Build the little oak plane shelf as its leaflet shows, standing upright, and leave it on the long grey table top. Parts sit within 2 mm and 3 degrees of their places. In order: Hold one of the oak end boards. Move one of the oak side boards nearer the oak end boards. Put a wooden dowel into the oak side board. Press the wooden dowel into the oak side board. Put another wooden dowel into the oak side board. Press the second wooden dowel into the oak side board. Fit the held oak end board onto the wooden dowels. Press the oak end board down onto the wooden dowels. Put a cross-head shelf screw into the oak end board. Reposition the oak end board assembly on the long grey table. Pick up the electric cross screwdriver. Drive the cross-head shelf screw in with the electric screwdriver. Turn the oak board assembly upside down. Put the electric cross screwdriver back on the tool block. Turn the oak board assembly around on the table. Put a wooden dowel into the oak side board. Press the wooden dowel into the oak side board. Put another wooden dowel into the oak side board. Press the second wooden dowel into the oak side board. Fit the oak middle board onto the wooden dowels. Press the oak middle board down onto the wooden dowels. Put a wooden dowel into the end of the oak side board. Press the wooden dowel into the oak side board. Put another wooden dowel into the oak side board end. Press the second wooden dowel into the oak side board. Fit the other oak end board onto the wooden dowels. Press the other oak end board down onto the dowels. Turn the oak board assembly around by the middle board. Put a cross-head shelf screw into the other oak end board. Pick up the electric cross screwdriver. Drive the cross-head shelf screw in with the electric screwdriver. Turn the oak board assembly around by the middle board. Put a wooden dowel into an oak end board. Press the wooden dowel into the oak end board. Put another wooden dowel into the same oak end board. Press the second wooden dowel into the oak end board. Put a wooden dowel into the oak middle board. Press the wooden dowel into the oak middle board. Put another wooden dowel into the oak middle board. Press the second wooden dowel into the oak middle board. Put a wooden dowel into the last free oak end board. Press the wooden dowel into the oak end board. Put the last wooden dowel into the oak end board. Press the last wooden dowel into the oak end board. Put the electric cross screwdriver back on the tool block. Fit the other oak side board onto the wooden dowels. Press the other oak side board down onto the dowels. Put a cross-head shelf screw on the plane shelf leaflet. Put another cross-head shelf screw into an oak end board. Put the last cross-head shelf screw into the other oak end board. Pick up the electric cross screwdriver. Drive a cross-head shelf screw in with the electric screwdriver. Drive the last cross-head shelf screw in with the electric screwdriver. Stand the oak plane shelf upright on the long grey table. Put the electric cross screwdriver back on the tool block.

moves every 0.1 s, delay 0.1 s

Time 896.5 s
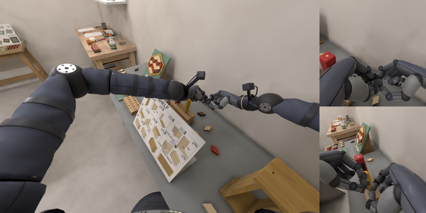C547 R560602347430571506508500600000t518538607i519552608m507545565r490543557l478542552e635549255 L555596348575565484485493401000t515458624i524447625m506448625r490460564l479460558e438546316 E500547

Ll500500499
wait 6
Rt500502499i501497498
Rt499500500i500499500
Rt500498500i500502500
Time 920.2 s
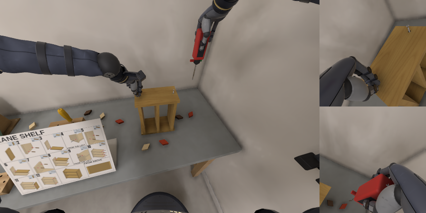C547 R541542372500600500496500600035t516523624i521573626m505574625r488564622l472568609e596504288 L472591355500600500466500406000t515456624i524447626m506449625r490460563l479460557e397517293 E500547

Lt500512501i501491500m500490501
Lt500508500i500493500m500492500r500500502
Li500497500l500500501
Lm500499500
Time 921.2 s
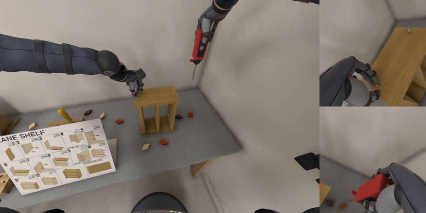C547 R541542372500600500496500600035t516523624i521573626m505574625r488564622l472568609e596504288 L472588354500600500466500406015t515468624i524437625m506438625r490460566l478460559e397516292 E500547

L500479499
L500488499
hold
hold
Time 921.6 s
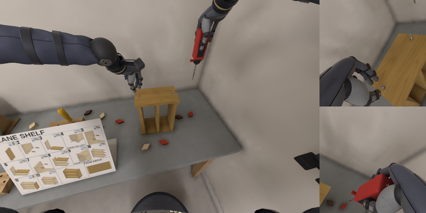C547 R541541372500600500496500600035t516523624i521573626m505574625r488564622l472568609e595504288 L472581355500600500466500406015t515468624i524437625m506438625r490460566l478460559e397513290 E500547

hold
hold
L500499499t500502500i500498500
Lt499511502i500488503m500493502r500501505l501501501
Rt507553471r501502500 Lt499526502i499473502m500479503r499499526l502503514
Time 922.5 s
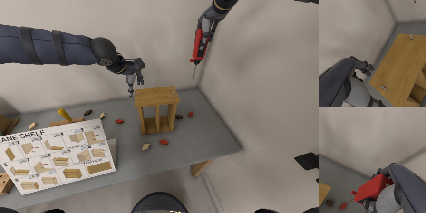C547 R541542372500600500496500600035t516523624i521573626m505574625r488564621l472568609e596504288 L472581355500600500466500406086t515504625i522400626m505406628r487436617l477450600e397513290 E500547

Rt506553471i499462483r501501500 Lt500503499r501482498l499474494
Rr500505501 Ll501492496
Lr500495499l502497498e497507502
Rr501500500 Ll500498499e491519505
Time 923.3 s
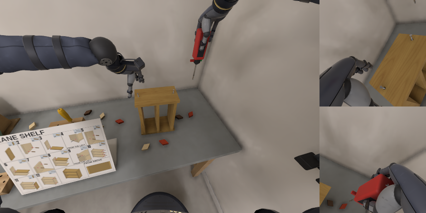C547 R541541372500600500496500600035t515523624i522573626m505574625r488564621l472568609e596504288 L472581355500600500466500406096t515512623i521394624m504393626r487393622l472396602e393524293 E500547

Le496531507
Le498531507
Le498532506
Le501530506
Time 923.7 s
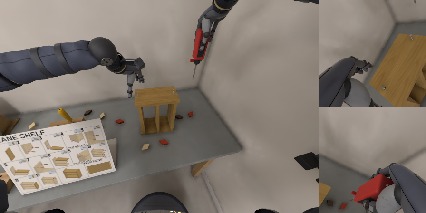C547 R541542372500600500496500600035t515523624i522573626m505574625r488564621l472568609e595504288 L472581355500600500466500406096t515512623i521394624m504393626r487393622l472396602e391538296 E500547

Le503532506
Le504533505
Re499499500 Le507531505
L501499499e510537506
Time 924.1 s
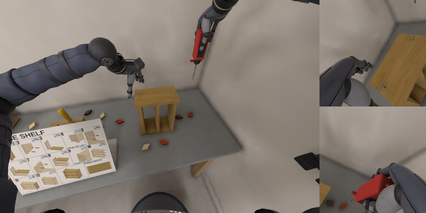C547 R541542372500600500496500600035t515523624i522573626m505574625r488564621l472568609e596504288 L472581355500600500466500406096t515512623i521394624m504393626r487393622l472396602e392551298 E500547

Le511533505
hold
hold
hold
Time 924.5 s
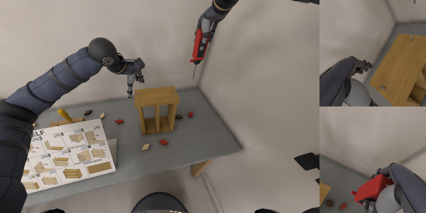C547 R541542372500600500496500600035t515523624i522573626m505574625r488564621l472568609e596504288 L472581355500600500466500406096t515512623i521394624m504393626r487393622l472396602e396563300 E500547

L505501495503506500500t500495501i500502500m500502499r500502500l500501501
L511502491506511500500t500486501i500510501m500510499r500510500l501507504
L515502489507514501500t500484501i500512501m500512500r500512500l501509505
L516503488507516501500t500487500i500511499m500513500r500512500l500510504
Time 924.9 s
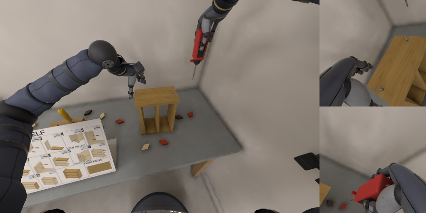C547 R541542372500600500496500600035t515523624i522573626m505574625r488564621l472568609e596504288 L475582353500600504458504409093t515506624i521399626m504397625r487397622l472399604e395564300 E500547

L517503487508517501500t500488500i500510500m500513501r500512500l500510503
L516503487508517501500t500487500i500512500m500512500r500512500l500509502
Rt508553471r501499500 L516503488508517500500t500493500i500513500m500512500r500512500l500508501
L516503488508517500500t500496500i500511500m500510500r500511500l500506500
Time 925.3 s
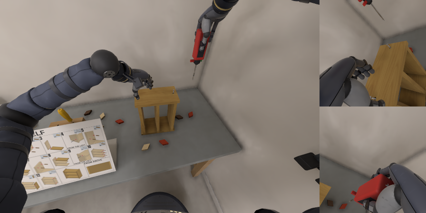C547 R541542372500600500496500600035t515523624i522573626m505574625r488564621l472568609e595504288 L482583348500599516437513424059t515488624i521414626m504414625r488414622l472412609e395567299 E500547

L516503487508517501500t500498500i500505500m500505500r500505500l500505500
Rr500502501 L516504487508517501500t500497500i500502500m500503500r500504500l500505500
L517506487509517500500t500497500i500501500m500502500
Rr500503501 L518508487510516500500t500492499i500506499m500503499
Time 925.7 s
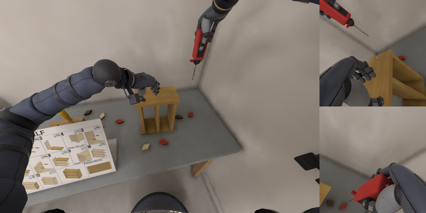C547 R541542372500600500496500600035t517523624i522573626m505573625r488563621l472568609e596504288 L489584344505596528419520445045t515484624i521424625m504423625r488423622l472420609e394569298 E500547

Rr501504501 L519511488511514500500t500499500i500501500m500501500
L520514488513512500500i500499500
L521518488515511499500
Rt506553471r500502501 L521521488516510498500
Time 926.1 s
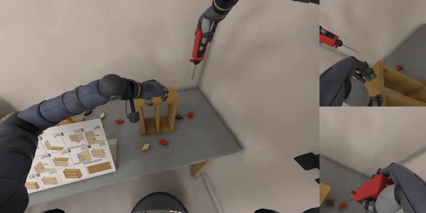C547 R541542372500600500496500600035t517523624i522573626m505573625r488564621l472568609e596504288 L498589339512590542409527468040t515480624i521426625m504425625r488425622l472422609e395575297 E500547

L521522488516510498500
L521522488516509498500
Rr501505501 L521522489516509498500
L521522489517508499500
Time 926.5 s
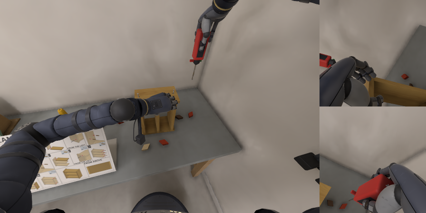C547 R541542372500600500496500600035t517523624i522573626m505573625r488564622l472568609e596504288 L508598335522577560407534490041t515481624i521425625m504425625r488425622l472422609e398586294 E500547

L519523491517506501500
Rm499477490r500502500 L517524494518504502500
L514523497518501504500
R497499498500499500500r501501500 L510523500517497506500
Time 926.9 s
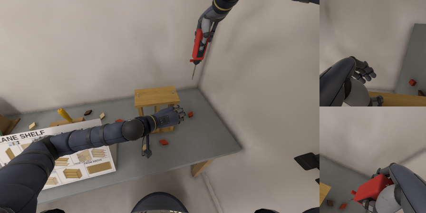C547 R541542372500600500496500600035t516523624i522573626m505573625r488564622l472568609e595504288 L517608332528559576406534508041t515481624i521425625m504425625r488425622l472422609e403599288 E500547

R483499493500494500500 L506521504516493507500
R467499487500488500500 L504519505515492507500
R456500482500484500500 L503519505515491507500
R452502480501482500500e488498506 L503519506515491508500e520521486
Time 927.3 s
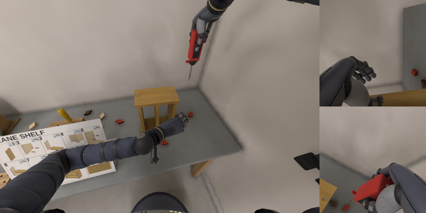C547 R533542369500600500487500599035t517523624i521573625m503573625r488564621l472568609e594504289 L520617333516541590403522507041t515481624i521425625m504425625r488425622l472422609e410611281 E500547

R463509485501486500500 L503519506514491508500e520518487
R478515491500491500500 L504519507514491508500e520517485
R491512495 L504520507515491508500e520516485
L504520507515491508500
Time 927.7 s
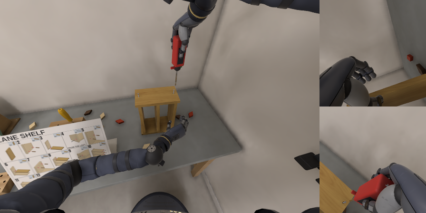C547 R518546363501600500466500594035t517523624i521573625m503573625r488564621l472568609e591504292 L521625337499521598400509497041t515481624i521425625m504425625r488425622l472422609e420620275 E500547

R500499499t505553471 L503517505513492507500
L502513504510494505500
L501507502506497503500
R500499500
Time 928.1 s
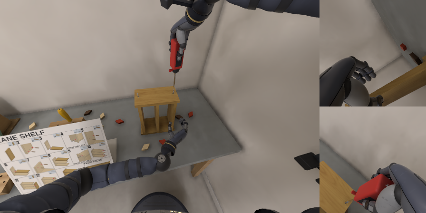C547 R517547363500600500466500594035t517523624i521573625m503573625r488564621l472568609e590505292 L521631340486501599401501486041t515481624i521425625m504425625r488425622l472422609e427625270 E500547

hold
hold
hold
hold
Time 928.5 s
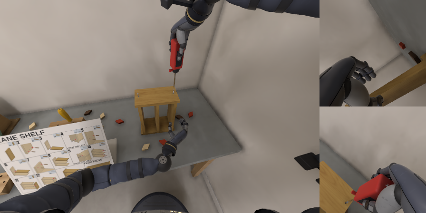C547 R517547363500600500466500594035t516523624i521573625m503573625r488564621l472568609e590505292 L522632340485500599401500485041t515481624i521425625m504425625r488425622l472422609e428625269 E500547

R500498499
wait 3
Rt504553471r501501501 L496500513
L493500527
L493500533
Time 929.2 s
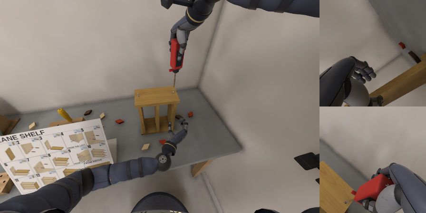C547 R517547363500600500466500594035t516523624i521573625m503573625r488564621l472568609e590505292 L521632342485499599401500485041t515481624i521425625m504425625r488425622l472422609e427625271 E500547

Rr501505501 L494501533
L495500531e501490516
L496499527
Rr501501500 L498499516
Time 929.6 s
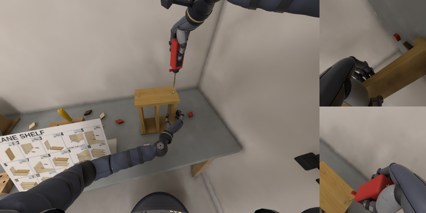C547 R517547363500600500466500594035t514523624i521573625m503574625r488565622l472568609e590505291 L518632356485499599401500485041t515481624i521425625m504425625r488425622l472422609e428621277 E500547

Rr501499500
hold
L499499499
Rr501502501 Lt500496500i500504500m500504500r500504500l500504500
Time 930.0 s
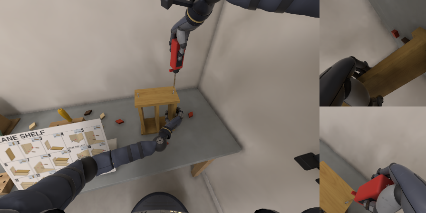C547 R517547363500600500466500594035t514523624i521572625m503574625r488564622l472568609e590505292 L518632361485500599401500485041t515481624i521425625m504425625r488425622l472422609e428620279 E500547

Lt500495500i500505500m500505500r500505500l500505500
Li500505500m500505500r500505500l500505500
Rt507553471r501504501 Lt500496500i500505500m500505500r500505500l500505500
Lt500496500i500505500m500505500r500505500l500505500
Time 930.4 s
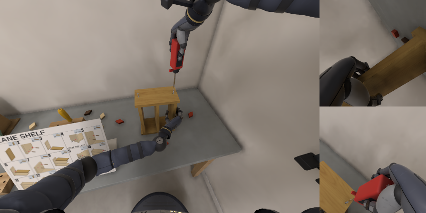C547 R517547363500600500466500594035t514523624i521572625m503574625r488565622l472568609e590505292 L518632361485500599401500485031t515477624i521430625m504430625r488430622l472427609e428620279 E500547

Lt500496500i500505500m500505500r500505500l500505500
Rr501502500 Lt499496500i500505500m500505500r500505500l500505500
Lt499495500i500505500m500505500r500505500l500505500
Lt500495500i500505500m500505500r500505500l500505500
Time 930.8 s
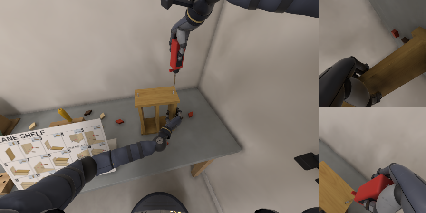C547 R517547363500600500466500594035t514523624i521572625m503574625r488565622l472568609e590505292 L518632361485500599401500485020t515472624i521437625m504437625r488436622l472434609e428620279 E500547

Rr501498500 Lt500495500i500505500m500505500r500505500l500505500
Lt500495500i500505500m500503500r500505500l500505500
Lt501489497i500506498m500503498r500502499l501506500
Rr501504501 Lt504467485i499517493m500509496r501505498
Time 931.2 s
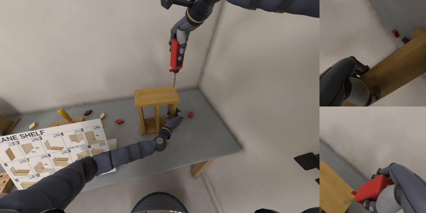C547 R517547363500600500466500594035t514523624i521572625m503574625r487564622l472568609e590505292 L518632361485500599401500485013t515469625i521441626m504440626r487441622l472440609e428620279 E500547

Lt508451469i499526486m500514493r501508497l501503499
Lt508450466i499527485m501515492r501508497l501504499
Rt508553471r501501500 Lt508450466i499529484m501517492
Lt508452468i499528485m501516492
Lt507454471i499527487m501515493
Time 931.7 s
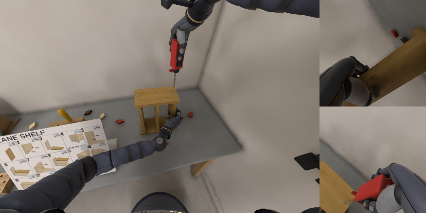C547 R517547363500600500466500594035t514523624i521572625m503574625r487565622l472568609e590505292 L517632361485500599401499485009t515466624i520442625m504441625r488441622l472442610e428620279 E500547

Lt506458476i499524489m503513494r501507497l501504499
Lt505463481i498520491m502511495r500506498
R501502499499500501500 Lt504466484i499519492r500505498
R502505499498500501500 Lt504468486i502518493m501510496
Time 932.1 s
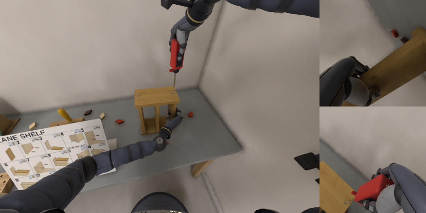C547 R517547363500600500466500594035t515523624i521573625m503574625r488564621l472568609e590505292 L518632361485500599401499485009t515466624i518442625m504441625r488441622l472442610e428620279 E500547

Lt504469486i504517493
R500500499 Lt503469486i501516493m501509496l500503499
Lt502470487i500515494r501504499
Lt502468485i500516493
